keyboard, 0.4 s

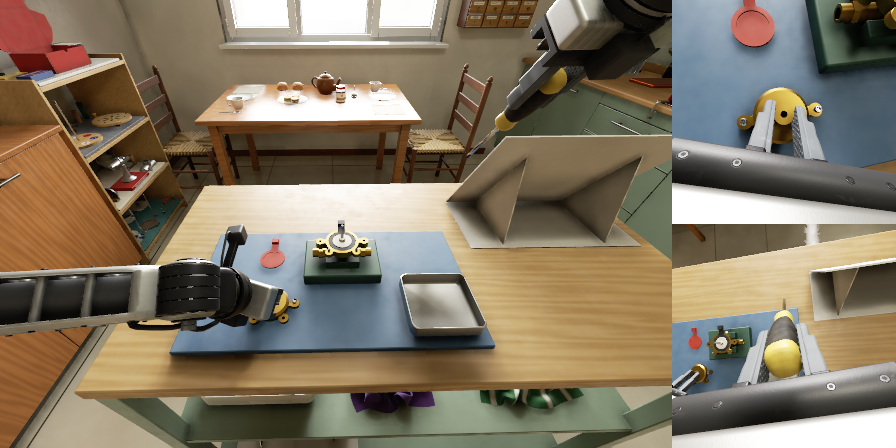R 257 106 384, -7 82 57, 99 0 12, 29. L -126 430 301, 19 82 54, 94 0 -33, 20. Base. Head -6 40. Camera 478, 0 65 76, 100 0 0

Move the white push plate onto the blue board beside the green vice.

R> x10 L> d1 r3 z16
